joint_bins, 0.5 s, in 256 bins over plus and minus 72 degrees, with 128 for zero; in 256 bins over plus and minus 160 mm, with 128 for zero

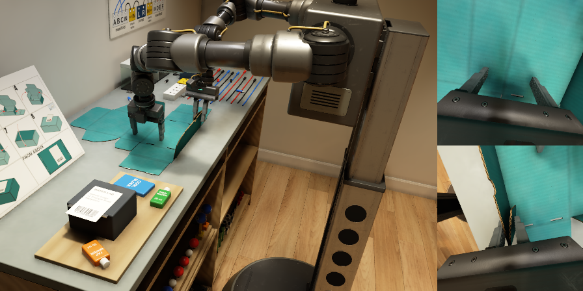R joints 89 21 -111 108 -60 -6 85, 460 -104 54, 1 18 -98, 100 -1 1, 20. L joints 84 2 -112 60 -57 11 62, 598 28 16, 0 -20 -98, -100 -1 0, 89. Torso joints 795. Base. Camera 49 1160 663, 22 -85 -47, -95 -29 8

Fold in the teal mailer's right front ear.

128 128 128 128 128 128 128 50 128 128 128 128 128 128 128 209 128 128 128 128
